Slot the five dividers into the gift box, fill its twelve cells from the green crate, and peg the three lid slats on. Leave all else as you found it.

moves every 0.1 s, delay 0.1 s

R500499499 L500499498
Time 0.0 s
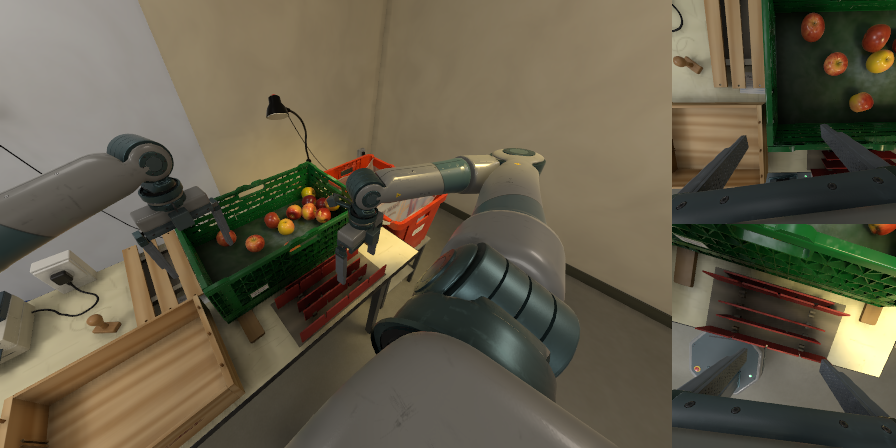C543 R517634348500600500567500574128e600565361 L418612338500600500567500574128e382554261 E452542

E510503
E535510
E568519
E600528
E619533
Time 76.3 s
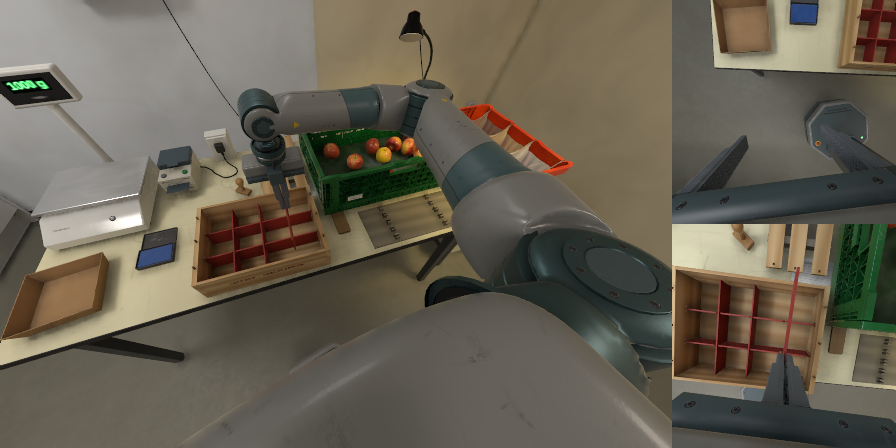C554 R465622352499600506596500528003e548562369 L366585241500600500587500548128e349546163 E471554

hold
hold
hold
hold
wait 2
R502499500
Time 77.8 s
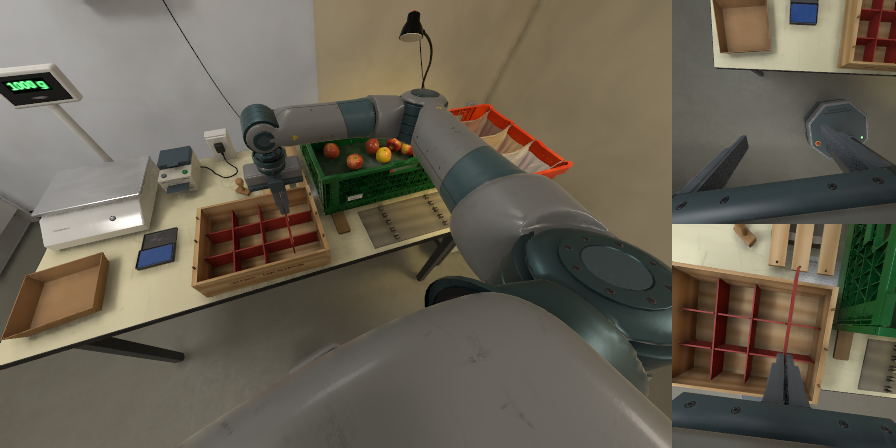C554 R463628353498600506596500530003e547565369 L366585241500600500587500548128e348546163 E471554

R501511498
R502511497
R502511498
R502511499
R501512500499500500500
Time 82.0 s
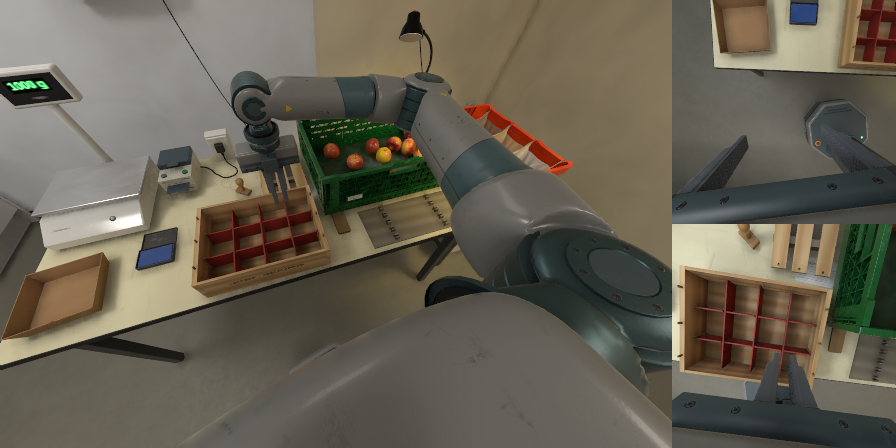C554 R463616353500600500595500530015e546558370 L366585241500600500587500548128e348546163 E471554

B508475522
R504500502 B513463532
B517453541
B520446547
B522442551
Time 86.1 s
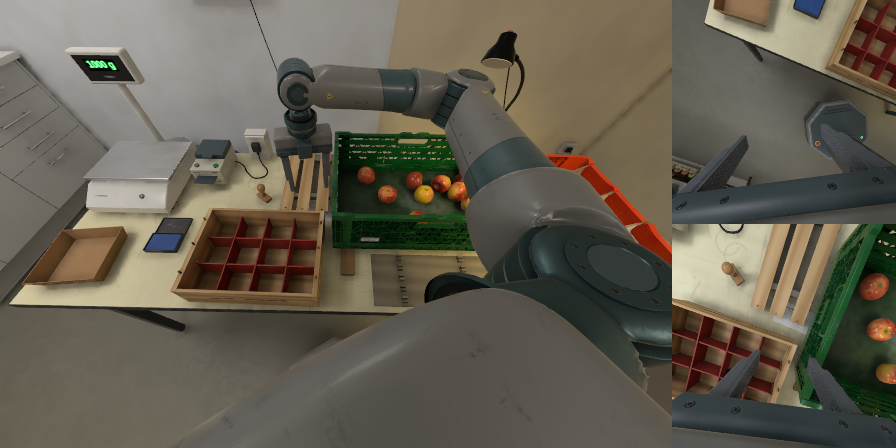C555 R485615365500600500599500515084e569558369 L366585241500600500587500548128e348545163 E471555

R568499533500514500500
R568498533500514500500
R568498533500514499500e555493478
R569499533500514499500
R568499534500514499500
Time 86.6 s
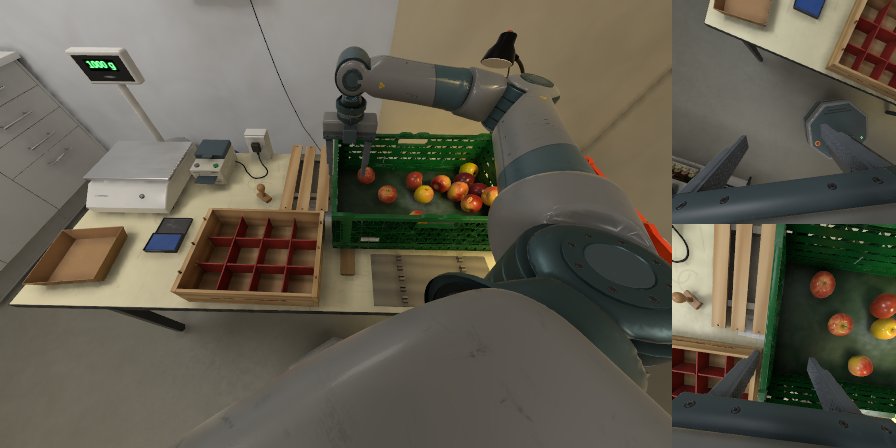C555 R512615378499600500600501495084e595557361 L366585241500600500587500549128e348545163 E471555

R568499533500514500500
R568499533501514500500
R568499533501514500500
R568499533501514499500
R568498533500514499500
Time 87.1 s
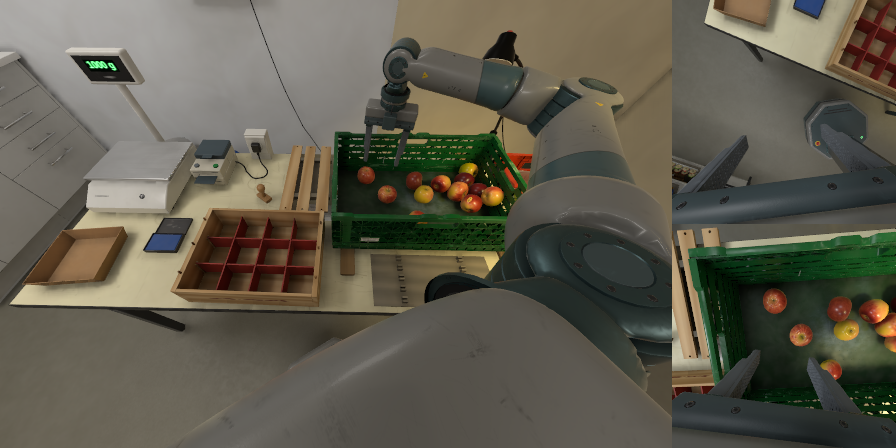C555 R539615392499600500597501475084e613555351 L366585241500600500587500548128e348545163 E471555

R568498533500514499500
R567499533500514499500
R563499531501513500500
R557499527501512500500
R545499521501509499500
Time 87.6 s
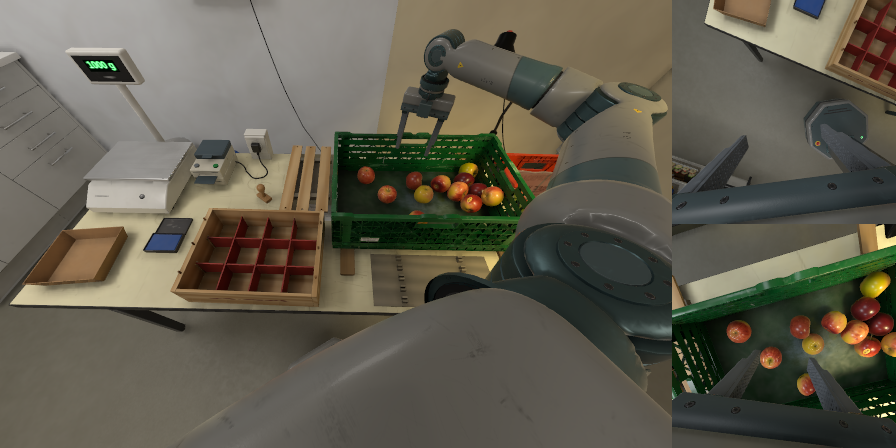C555 R566615406500600499590500457084e622554343 L366585241500600500587500548128e348545163 E471555

R532499515501507499500e504496497
R517499508
R508498504
hold
hold
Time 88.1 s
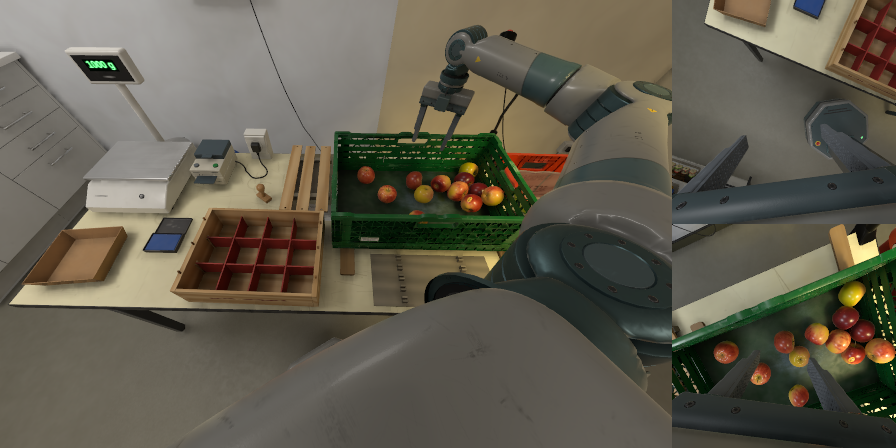C555 R578615413500600500586500449084e625552341 L366585241500600500587500548128e348545163 E471555

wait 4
R499499498
hold
hold
hold
R500509499500500500492
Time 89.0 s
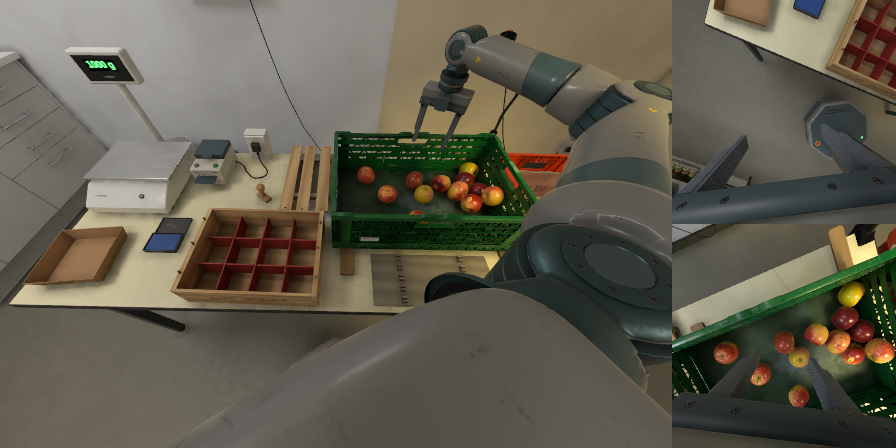C555 R578615413500600500586500448084e625552341 L366585241500600500587500548128e348545163 E471555

R500520499
R501536499
R501547499
R501553498
R501556498
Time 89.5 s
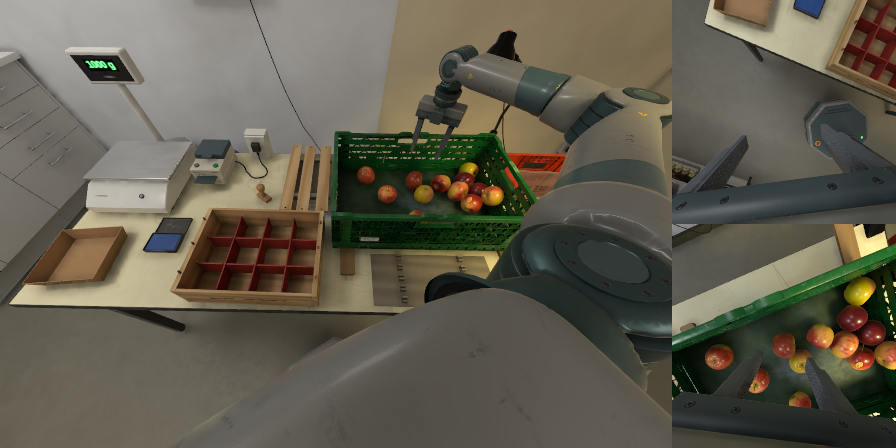C555 R578626413500600500586500448076e625555341 L366585241500600500587500548128e348545163 E471555

R501555498
R501553499
R500546499
R501539499
R501529498
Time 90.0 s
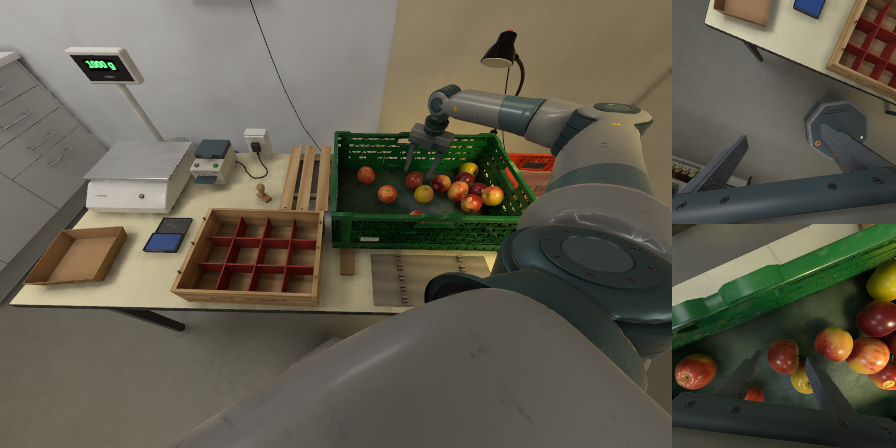C555 R579648412500600500586500448076e623561342 L366585241500600500587500548128e348545163 E471555

R500521498
R500512499
hold
hold
R500499500500500500493
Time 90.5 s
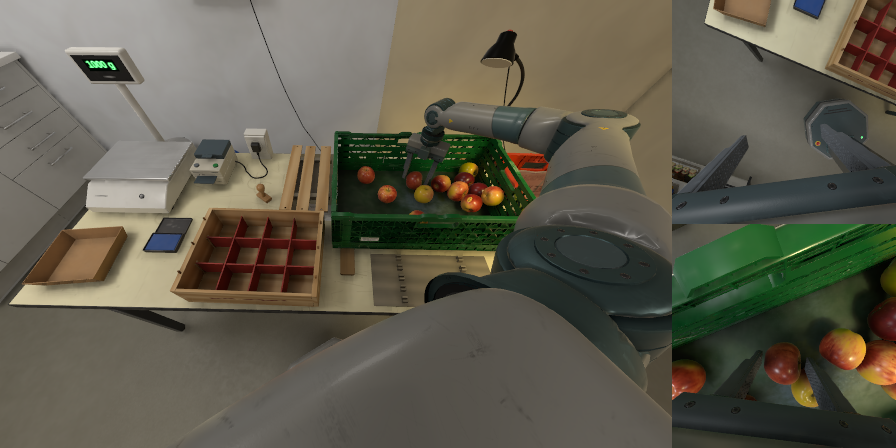C555 R579656412500600500586500448076e622564343 L366585241500600500587500548128e348545163 E471555

hold
R500499499500500500493
hold
R500499499501500500493
hold
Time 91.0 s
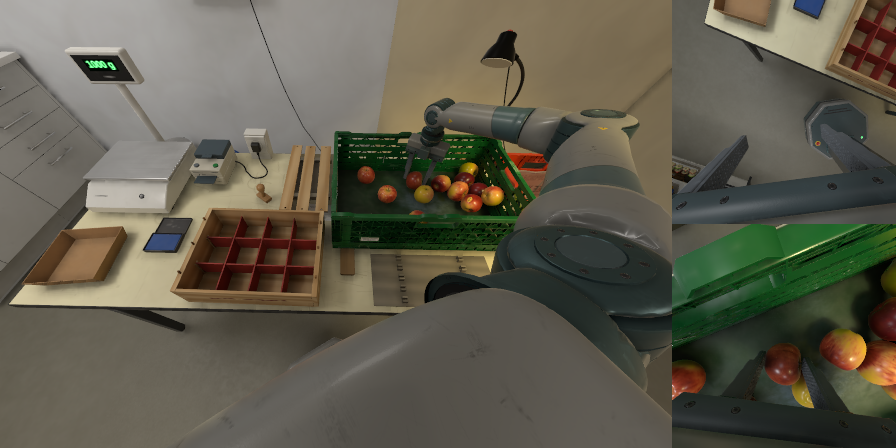C555 R579656412500600500586500448064e622564343 L366585241500600500587500548128e348545163 E471555

R500499499500500500493
hold
hold
hold
R500487499
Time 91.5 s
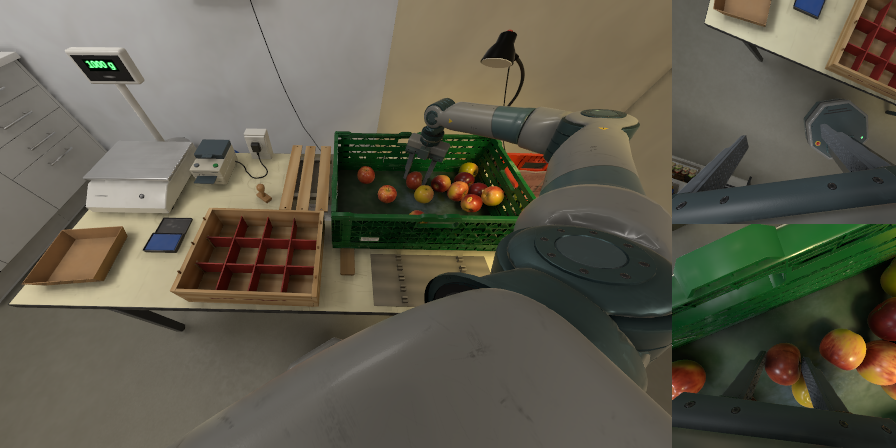C555 R579656412500600500586500448063e622564343 L366585241500600500587500548128e348545163 E471555

R500473499
R500455500
R500443498500500501493e508480495
R498434497
R495432493500500500504
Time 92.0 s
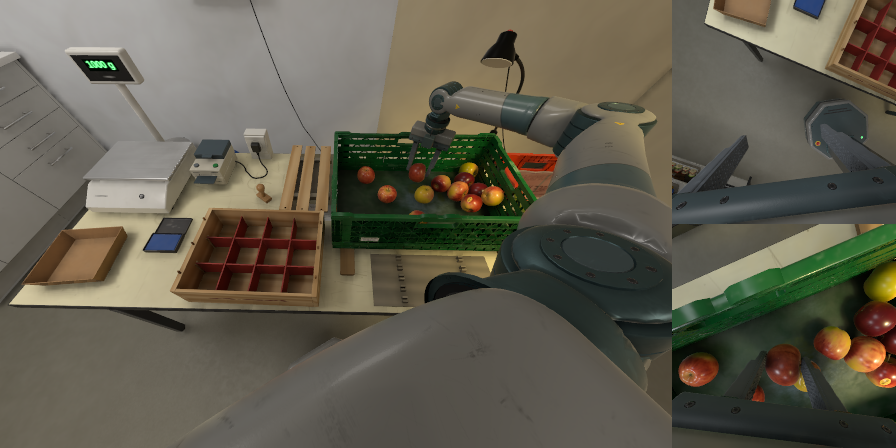C555 R578642412500600500586500448061e623561342 L366585241500600500587500549128e348546163 E471555

R482441481500501500500
R469454468500502500500
R458468457500503500500
R452478451499504500500
R449483449499504500500
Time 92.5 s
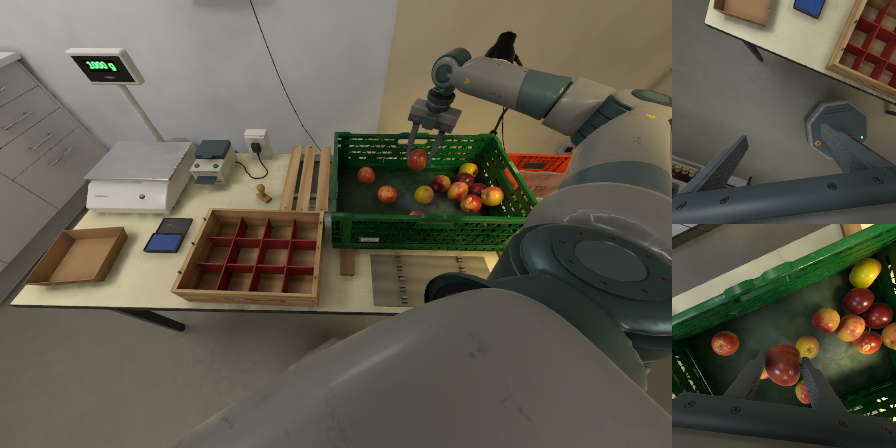C555 R568622402500600501584501446061e627555339 L366585241500600500587500548128e348545163 E471555

R448485448499504500500
R448485448499504501500e489497511
R448486447499504501500
R449486447499504501500
R449486447499504500500
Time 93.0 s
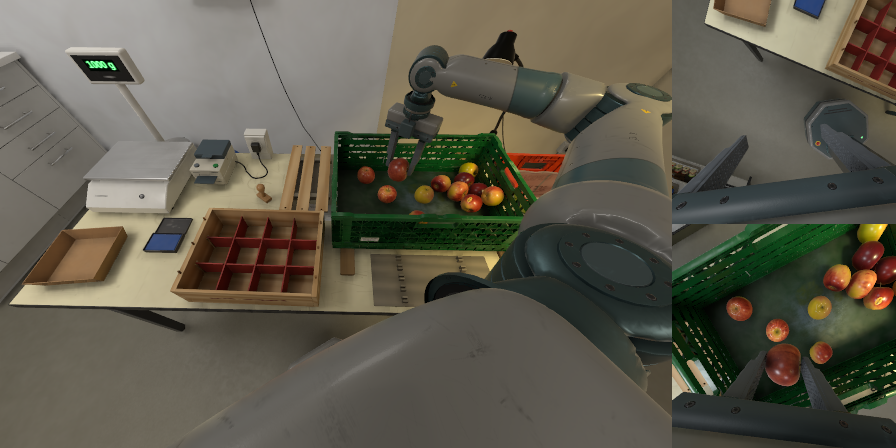C555 R548616382500600501581501442061e624553342 L366585241500600500587500548128e348545163 E471555

R449486447499504500500
R448486447499504500500
R448486447499504501500
R448486447499504501500e453498530
R448488447499504501500e447498531
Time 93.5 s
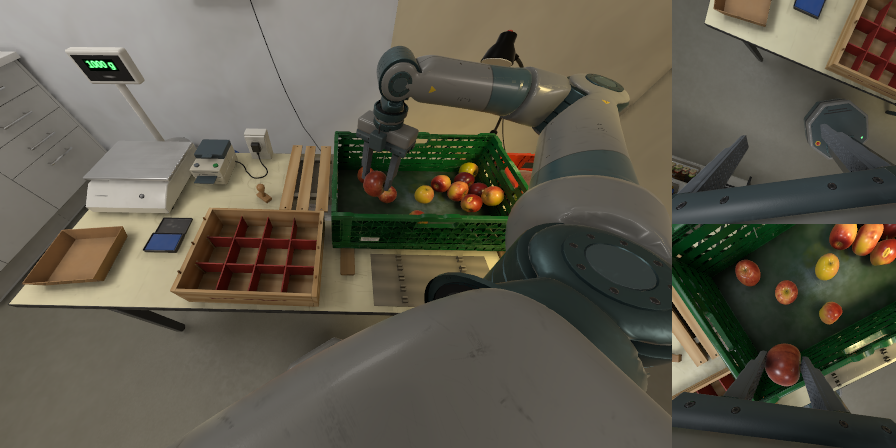C555 R527610361500600501578500437061e612554351 L366585241500600500587500548128e348545163 E471555

R448491447499504500500e440497532
R448495447499504500500e435499530
R449499447499504500500e430500528 Le500497500
R450507448499503501500e427505523
R452517449499503501500e426512519
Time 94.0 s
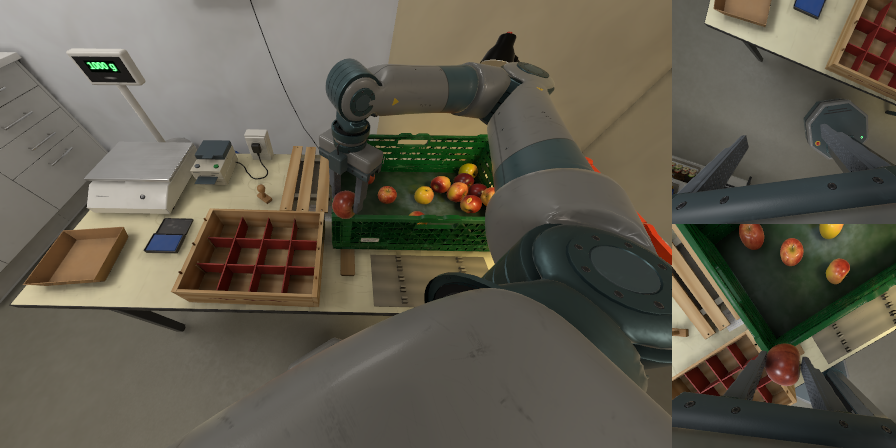C555 R506609340501600501574500433061e588554364 L366586241500600500587500549128e348545163 E471555

R453524451500503501500
R454531452500503501500
R455533453500504501500
R456534454499504501500
R459533457
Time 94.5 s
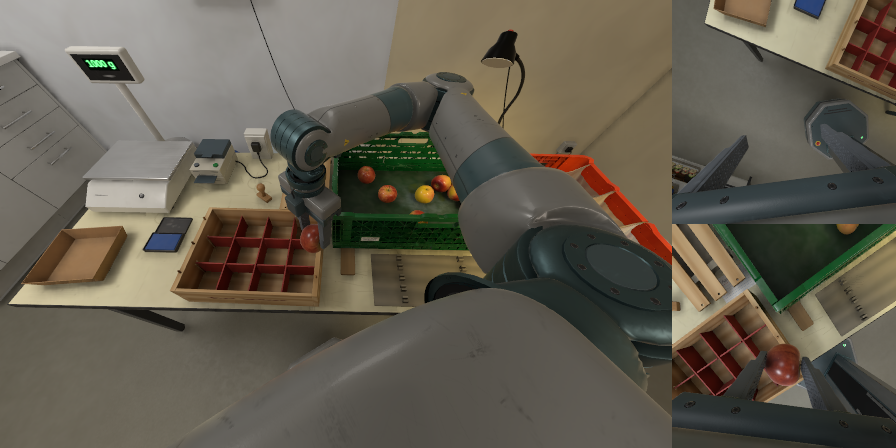C555 R487619321501600501571500429061e557560370 L366585241500600500587500548128e348545163 E471555

R463530462500503501500
R474526472500502501500
R485521483
R494513492
hold
